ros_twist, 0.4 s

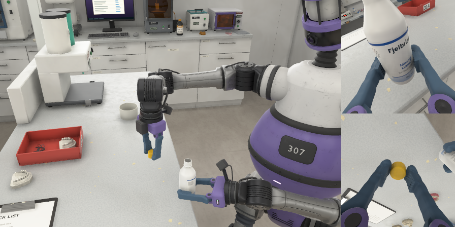R 517 -355 171, 1 0 -100, 26 97 0, 26. L 524 -225 96, 29 -94 -17, -96 -30 0, 41. Camera 1070 108 687, -72 -51 -47, -58 81 0

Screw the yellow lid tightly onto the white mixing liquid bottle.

right_twist: {linear: {x: 0.002, y: 0.157, z: 0.160}, angular: {x: 0.00, y: 0.00, z: 0.56}}
right_gripper: {position: 0.000}
left_twist: {linear: {x: 0.000, y: 0.000, z: 0.000}, angular: {x: 0.00, y: 0.00, z: 0.00}}
left_gripper: {position: 0.031}
